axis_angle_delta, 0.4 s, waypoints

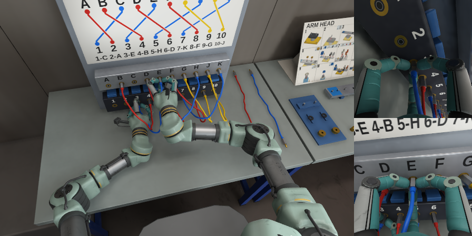R 717 -24 1045, 100 1 0, 0 -82 -57, 14, tips 0 -16 132, 13 6 132, -13 7 133. L 722 76 919, 99 -9 -6, 7 9 99, 15, tips 0 17 133, 13 -7 132, -13 -7 132. Base. Camera 95 76 1698, 55 -16 -82, -23 -97 3

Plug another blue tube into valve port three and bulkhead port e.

right position: -1.9 -0.3 0.5; rotation: -0.08 -0.99 -0.11 0.1; gripper: 4.2; thumb: 0.0 -1.2 0.1; index: 1.3 0.8 0.0; middle: -1.2 0.7 0.0
left position: -1.8 0.7 -0.1; rotation: -0.31 0.84 0.45 0.1; gripper: 4.3; thumb: 0.0 1.2 0.0; index: 1.3 -0.7 0.0; middle: -1.3 -0.8 -0.1
